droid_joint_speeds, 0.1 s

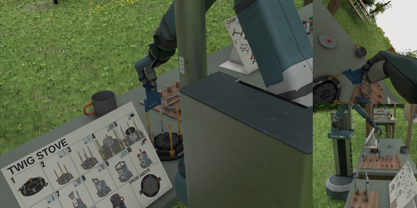R joints -84 25 108 6 -16, 112 587 210, 17 8 -98, -12 99 6, 0, tips 15 40 124, 21 53 125, 5 53 125. Torso joints 655. Base. Camera -467 -302 737, 48 73 -49, 80 -60 -10

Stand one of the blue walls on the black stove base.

[-0.01, 0.08, 0.03, -0.11, 0.01, 1.00, 0.000, 0.000, 0.000, 0.000, 0.000, 0.000, 0.000, 0.000, 0.000, 0.000, 0.000, 0.000, 0.00]
